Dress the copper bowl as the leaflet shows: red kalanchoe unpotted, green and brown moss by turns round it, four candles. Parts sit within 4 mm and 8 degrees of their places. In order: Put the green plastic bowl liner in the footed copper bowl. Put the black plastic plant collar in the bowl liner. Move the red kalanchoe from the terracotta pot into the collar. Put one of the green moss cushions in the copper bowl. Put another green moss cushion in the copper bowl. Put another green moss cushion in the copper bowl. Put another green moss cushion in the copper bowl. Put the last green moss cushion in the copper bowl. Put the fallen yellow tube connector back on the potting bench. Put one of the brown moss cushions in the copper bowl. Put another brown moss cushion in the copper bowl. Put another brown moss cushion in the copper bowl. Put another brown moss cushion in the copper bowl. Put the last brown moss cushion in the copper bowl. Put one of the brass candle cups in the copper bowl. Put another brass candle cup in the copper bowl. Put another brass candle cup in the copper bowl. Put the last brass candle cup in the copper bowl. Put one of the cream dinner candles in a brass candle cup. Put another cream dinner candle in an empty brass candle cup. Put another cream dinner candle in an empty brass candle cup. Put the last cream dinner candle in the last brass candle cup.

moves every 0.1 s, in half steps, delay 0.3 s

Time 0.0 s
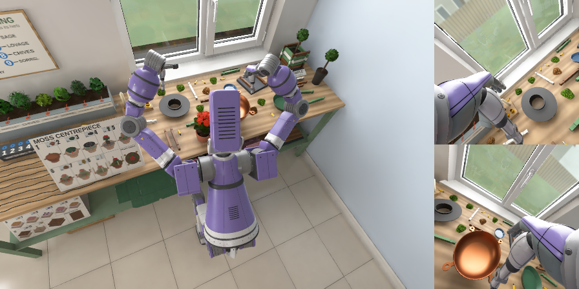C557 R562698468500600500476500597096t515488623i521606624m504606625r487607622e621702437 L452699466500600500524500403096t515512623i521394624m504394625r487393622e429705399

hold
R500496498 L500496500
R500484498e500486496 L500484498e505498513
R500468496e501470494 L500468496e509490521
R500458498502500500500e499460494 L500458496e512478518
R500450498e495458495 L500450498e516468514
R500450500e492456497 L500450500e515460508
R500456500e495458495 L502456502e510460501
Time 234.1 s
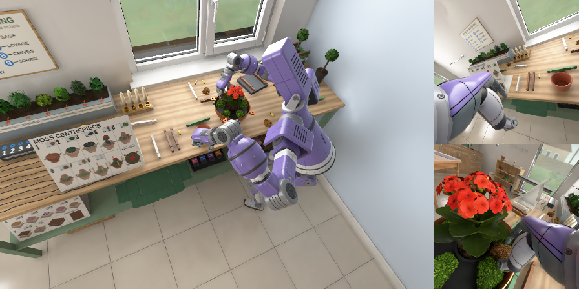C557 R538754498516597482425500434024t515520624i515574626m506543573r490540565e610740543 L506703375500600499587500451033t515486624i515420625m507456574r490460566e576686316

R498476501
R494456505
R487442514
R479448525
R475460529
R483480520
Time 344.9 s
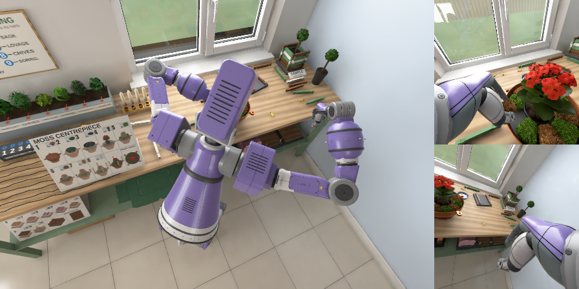C557 R633695408500600500524500597022t515521624i515573625m506543574r490540566e630680319 L529740473541590517538500408014t515475624i515435625m507455564r490457557e448678453

Re500504500
R500502500
hold
R500502500502500499500
hold
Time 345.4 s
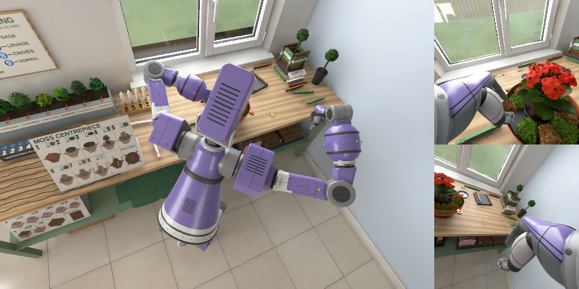C557 R633698408500600500524500597022t515521624i515573625m506543574r490540566e630685319 L529741473541590517538500408014t515475624i515435625m507455564r490457557e448680453

L501502502
R500500500 L511512508498498501500
L525528516498496501500e531520515
L529536518e533540518
L524534514e522540515
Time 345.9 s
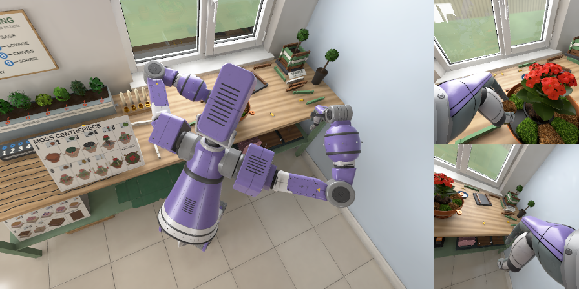C557 R633698408500600501524499597022t515521624i515573625m506543574r490540566e631686319 L529741473541590517539500408014t515475624i515435625m507455564r490457557e448680453

L514530508
L506526503
L500524500
L497522499
L494518497
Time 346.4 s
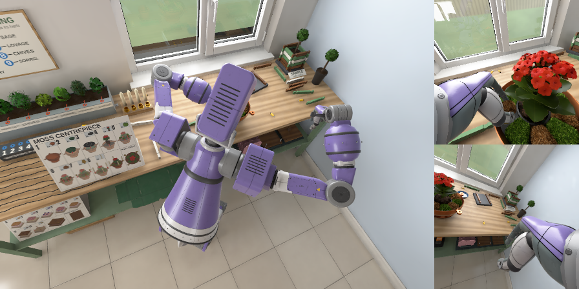C557 R633698408500600501524499597022t515521624i515573625m506543574r490540566e631686319 L535749477540590517540500408014t515475624i515435625m507455564r490457557e454687457

L491512496
L492508498
hold
hold
L499500498
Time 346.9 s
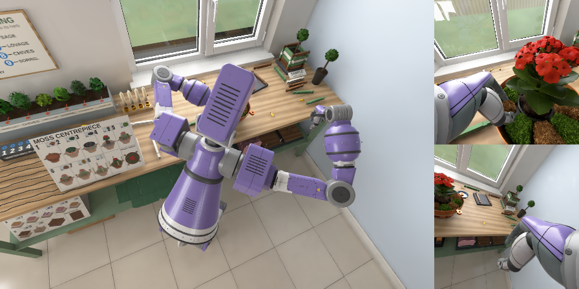C557 R633698408500600501524499597022t515521624i515573625m506543574r490540566e631686319 L534754476540590517540500408014t516475624i515435625m507455564r490457557e454690457

Li501506499
Lt500498500i501503500
Lt500501500i500499500
hold
Lt500502500i500498500
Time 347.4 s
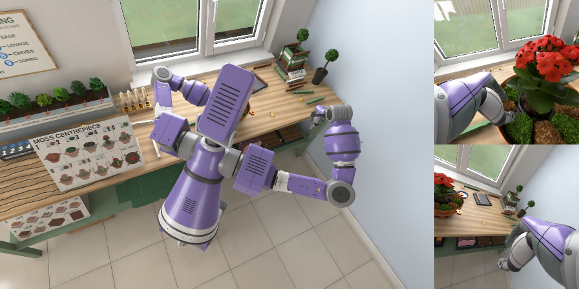C557 R633698408500600501524499597022t515521624i515573625m506543574r490540566e631686319 L534754476540590517540500408014t516474624i515435625m507455564r490457557e454690457

Lt500502500i500498500
Lt500504500i500496500
hold
hold
Li500498500m500500502r500501501
Lt499500500m500501504r500501503
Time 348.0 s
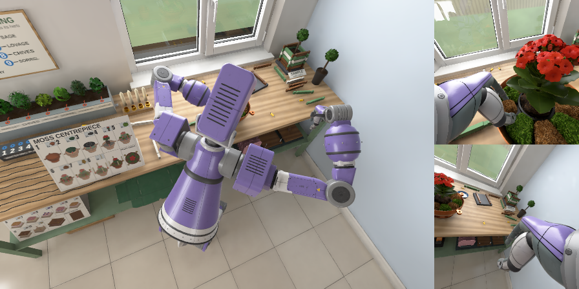C557 R633698408500600501524499597022t515521624i515573625m506543574r490540566e631686319 L533754476540590517540500408019t516478624i515431626m507455564r490457557e454690457

hold
hold
Lt500499500m500500503r500501503
Lt500499500i500499500m499500504r500501504
L499494498m499500505r500501504
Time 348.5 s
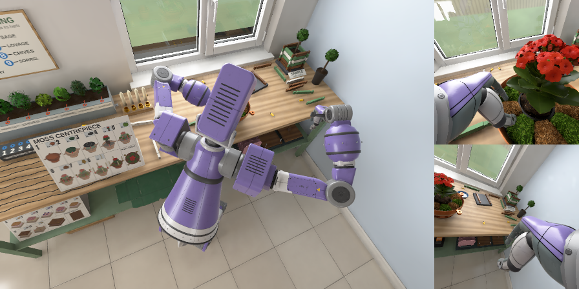C557 R633698408500600501524499597022t515521624i515573625m506543574r490540566e631686319 L533754476540590517540500408023t516480624i515428626m507456568r490459560e454690457

L499482498r500500503
L495462498r500500502
L489444497m500500501
L476444490
L463456484
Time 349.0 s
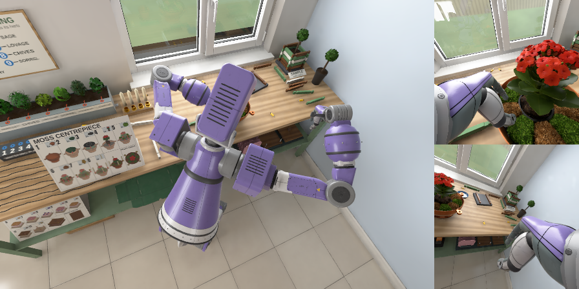C557 R633698408500600501524499597022t515521624i515573625m506543574r490540566e631686319 L533752476540590517540500408022t516479624i515427626m506457573r490460565e454689457

L469472485
hold
L499500498500498500500
L501502502
L500500500500500500500
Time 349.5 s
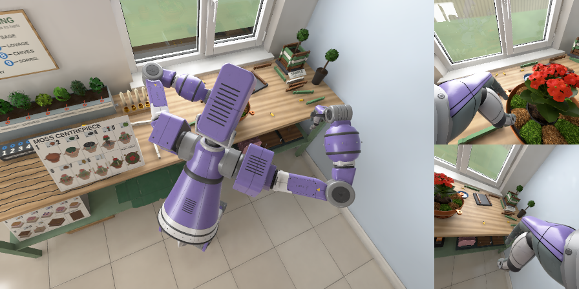C557 R633698408500600501524499597022t515521624i515573625m506543574r490540566e631686319 L527740473540590517540500408022t516479624i515427626m506457574r490460566e446682453

L500500500t499502500i500498500m500500502
Lt499510502i501488502m499500514
Lt499522501i504479501m499485537
Lt500527499i504474498m498452547
Lt501523497i504481497m501440535
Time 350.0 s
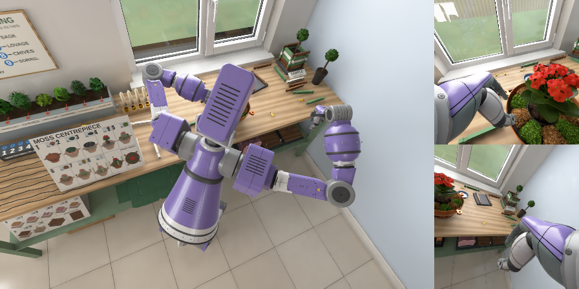C557 R633698408500600501524499597022t515521624i515573625m506543574r490540566e631686319 L527740473540590518540500409023t515480624i515425626m506457575r490460566e446682453

Li505488497m501458515
Lm502477501
Li503498500
Lt500499501i501501501m500499500
L500482500t499489502i500511502m500508500
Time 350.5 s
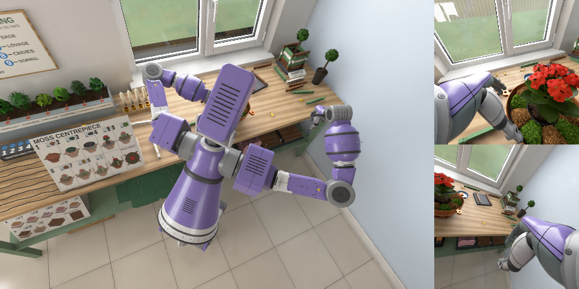C557 R633698408500600501524499597022t515521624i515573625m506543574r490540566e631686319 L527740473540590517540500409096t515511623i522395624m506401626r490460566e446682453

L500456500t500483501i500515501m500512500e492484493
L500432500t500488501i500512500m500511500e487474489
L500416500t500493500i500509499m500512500e489466485
L500410500i500511500m500512500
L500408500t500499498i500512500m500512500
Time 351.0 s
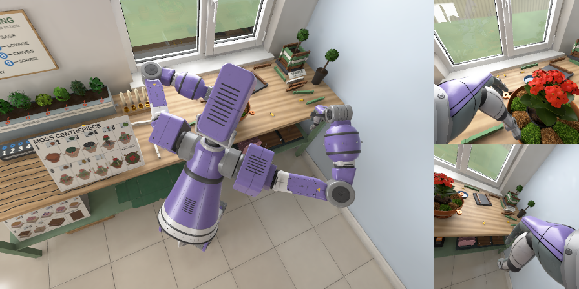C557 R633698408500600501524499597022t515521624i515573625m506543574r490540566e631686319 L527734473540590517540500409079t515501625i523407626m506405625r490460566e445681453

L500412500t500493499i500512500m500511500
L500410500t500490500i500505500m500505500e499466482
L500422500t500489500i500504500m500504500e501474486
L500440500t501500500i500501500e501480490
L501464502t500497499i500504499m500505499r500500499
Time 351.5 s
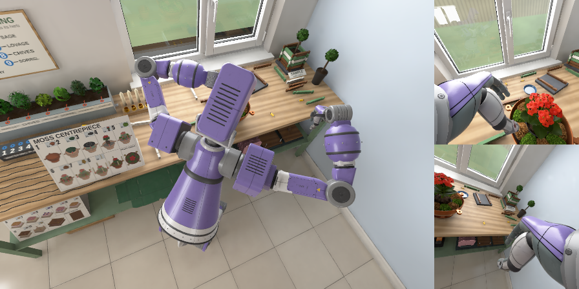C557 R633698408500600501524499597022t515521624i515573625m506543574r490540566e631686319 L527710473540590517541500409054t515492625i523423625m506423625r490460566e443670448

L501484502t500498500i500501500m500501500r500500501
Lt500495500
Lt500499500m500499500r500500501
Lt500495500i500502500m500502500r500500499
Lt500498500i500501500m500501500r500500499 B502498500
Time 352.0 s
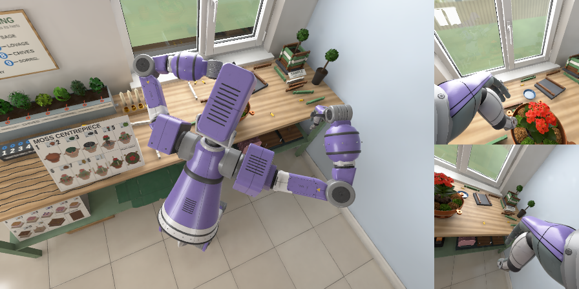C557 R633698408500600501524499597022t515521624i515573625m506543574r490540566e631686319 L527698473540590517540500409043t515485624i523426625m506427625r490460566e443665445

Lt500494500i500502500m500502500r500500498 B506495500
Lt500499500i500499500m500498500r500500501 B512489500
Lr500500501 B518483500
B524478501
Lt500501500 B528475501
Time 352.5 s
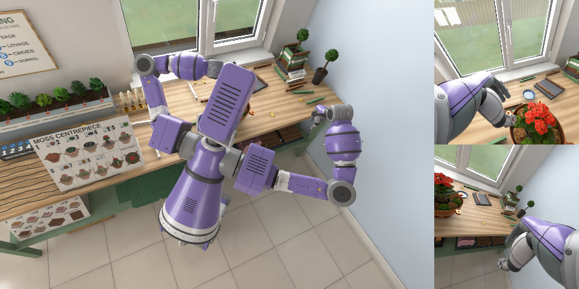C557 R634697409501600501524499597022t515521624i515573625m506543574r490540566e632686320 L528698474540590518540500409037t515480624i523427625m506428625r490460565e444665446

B532471500
B535468500
B538465501
B539464501
B540464500
